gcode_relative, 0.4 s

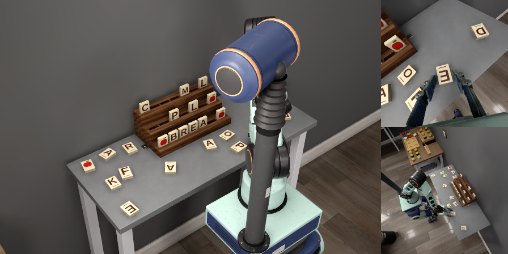R 364 -311 27, 48 -22 -85, -43 -90 -1, 53. Base. Camera -667 789 1245, 63 -47 -62, -59 -80 0

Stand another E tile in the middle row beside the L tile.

G91 G1 X-0.2 Y0.3 Z-0.3 A0.2 B0.2 C0.1 S29.7
